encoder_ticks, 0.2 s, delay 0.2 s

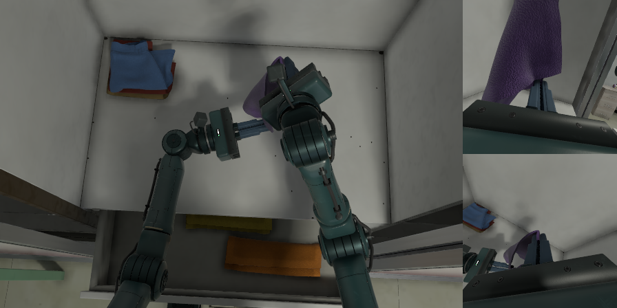R joints 56 -2 -23 101 1 -98 -20, 611 -75 1184, 85 8 -52, 41 -72 55, 3. L joints 33 -8 -4 55 97 -69 -95, 578 -58 959, 23 -96 17, -97 -23 1, 3. Torso joints 425. Base. Camera 237 15 1916, 27 0 -96, 5 -100 1
2681,2022,1784,3202,2061,936,1818,3,2421,1958,1998,2673,3148,1265,965,3,425,0,0,2048

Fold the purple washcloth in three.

2681,2005,1803,3195,2054,927,1853,3,2421,1963,1994,2682,3140,1269,970,0,425,0,0,2048
